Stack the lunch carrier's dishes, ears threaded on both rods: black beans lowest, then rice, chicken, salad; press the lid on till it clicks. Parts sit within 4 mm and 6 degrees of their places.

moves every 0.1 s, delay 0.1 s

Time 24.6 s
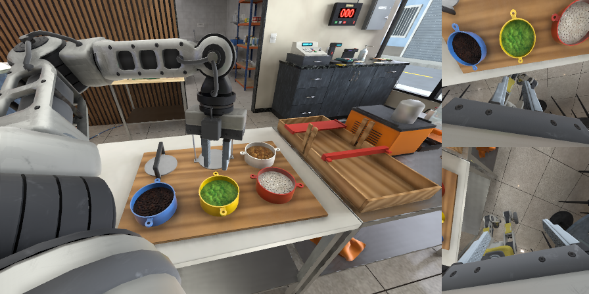C535 R593525233500600500572500431110e587483163 L495566323499599490598499479030e424518331 E544535

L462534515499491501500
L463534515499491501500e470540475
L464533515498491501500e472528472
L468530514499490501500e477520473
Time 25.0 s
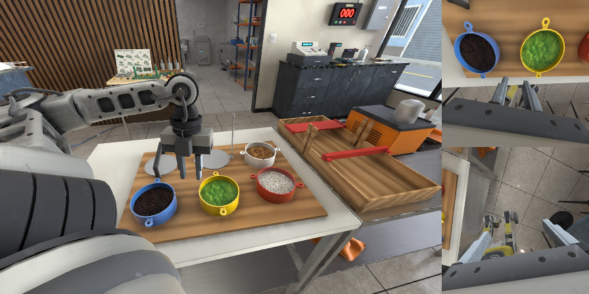C535 R593525233500600500572500431110e587483163 L478582330500599487600499492030e409538321 E544535

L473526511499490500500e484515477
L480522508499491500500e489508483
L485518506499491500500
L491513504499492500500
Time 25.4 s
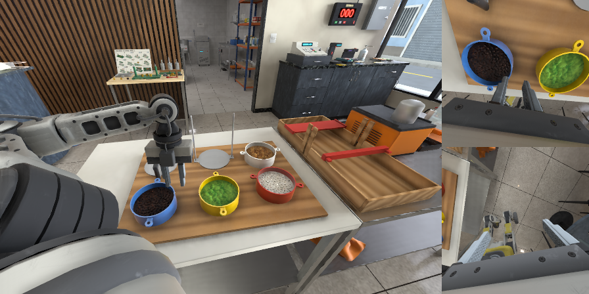C535 R593525233500600500572500431110e587483163 L466593335501599484600500507030e401544311 E544535

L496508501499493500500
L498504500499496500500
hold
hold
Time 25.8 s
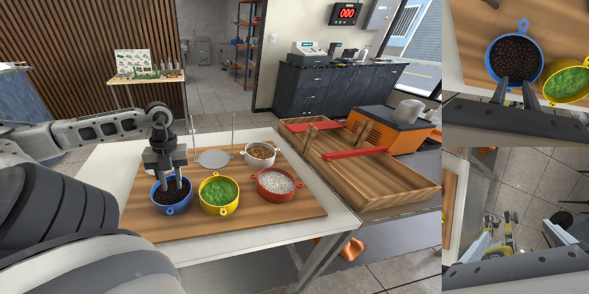C535 R593525233500600500572500431110e586483163 L463597336503598483599500517030e399545308 E544535

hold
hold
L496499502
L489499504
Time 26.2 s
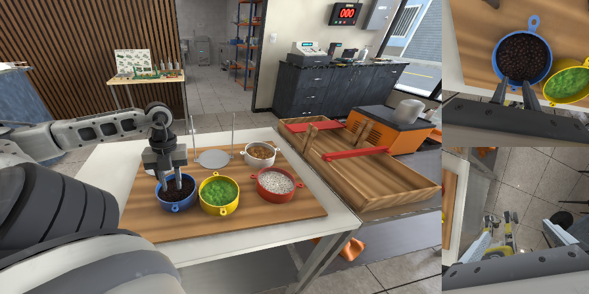C535 R593525233500600500572500431110e587483163 L463597336503598483599500517030e399545308 E544535

L479501508
L472504511
L472510510
L476516506e495508486
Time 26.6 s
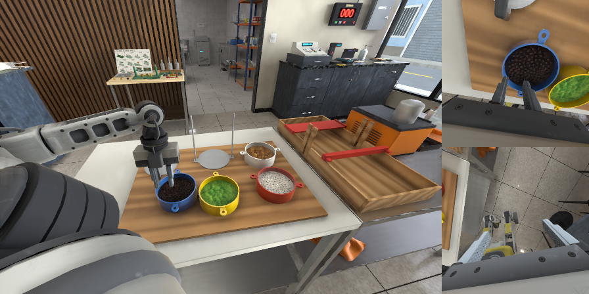C535 R593525233500600500572500431110e587483163 L455598339503598483599499517030e397547303 E544535

L485518502
L494517500
L498513499
L500508499
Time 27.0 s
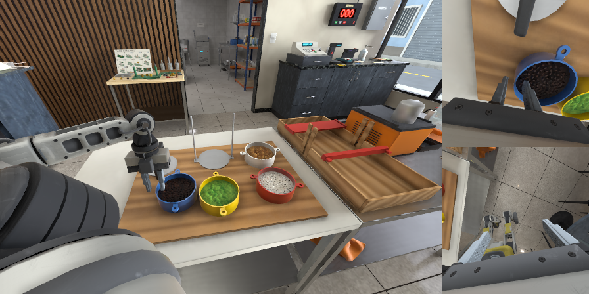C535 R593525233500600500572500431110e587483163 L448605340503598483599500517030e395549299 E544535

L500504499
hold
hold
L500500500500499500470
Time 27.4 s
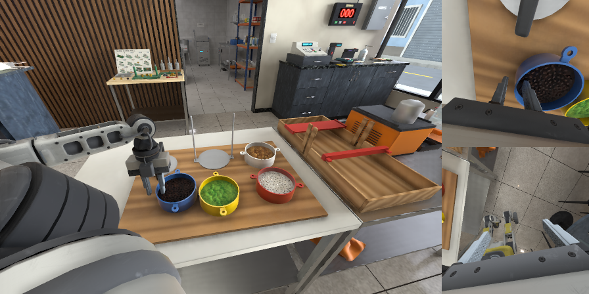C535 R593525233500600500572500431110e587483163 L448608340503598483599500517030e395549299 E544535

hold
hold
hold
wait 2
L501495499500497500500
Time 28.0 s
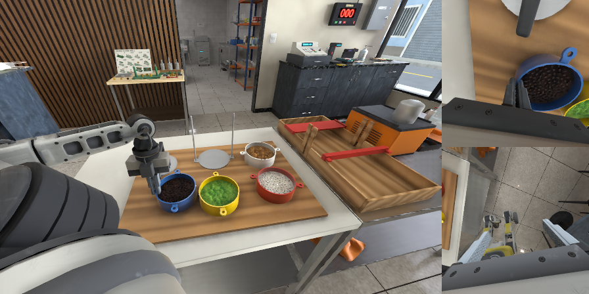C535 R593525233500600500572500431110e587483163 L448608340503598483598500518004e395549298 E544535

L500489499500493500500
L499480502500488500500
L499473506500483499500
L503467513500481499500
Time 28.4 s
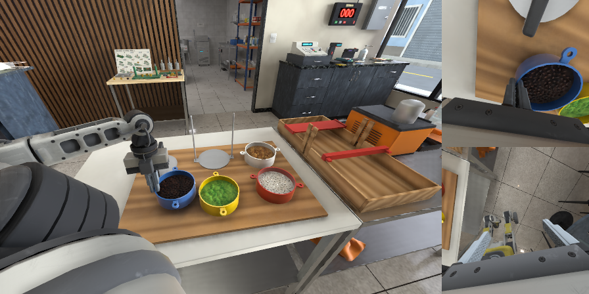C535 R593525233500600500572500431110e587483162 L448605339504598483597501525004e394549298 E544535

L509464517500482499500
L519464516501482500500
L527466512501482500500
L532467508500482499500
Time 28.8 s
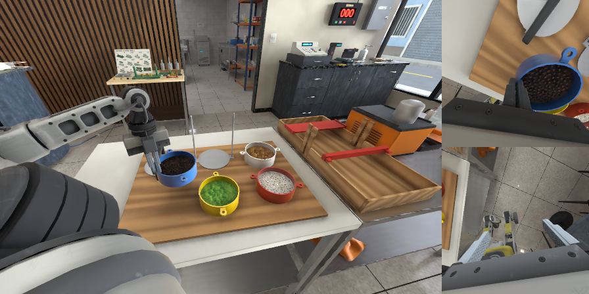C535 R593525233500600500572500431110e587483162 L452589346509599485584501554004e397546303 E544535

L534468506500482499500
L536469506501481499500
L537470508501481499500
L538471511501482499500
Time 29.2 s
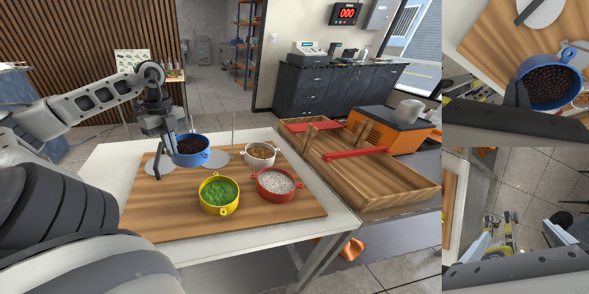C535 R593525233500600500572500431110e587483162 L466575349512599489566500575004e403540314 E544535

L537473514501482499500
L535476520501481499500
L532480526501481499500
L526487530501482499500
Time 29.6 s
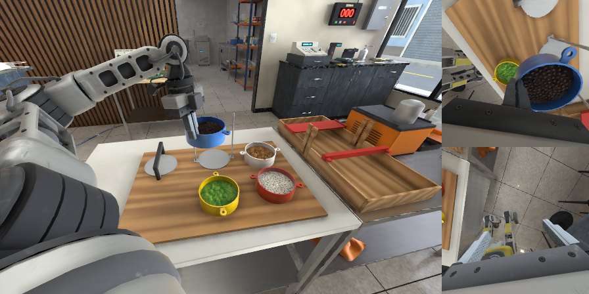C535 R593525233500600500572500431110e586483163 L482563356515599493542500591004e414532326 E544535

L520492532501482499500
L514497531501482500500e517489509
L510501527502482500500e512492506
L507503522502481500500e510495505
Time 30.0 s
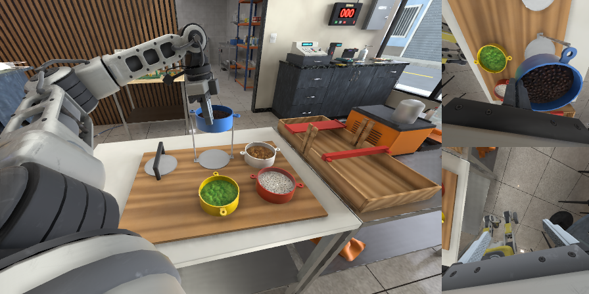C535 R593525233500600500572500431110e587483162 L491560367517598496519500598004e424526332 E544535

L506504517501482500500e507496503
L505504511501484500500
L504503506502486500500
L502501503501491500500
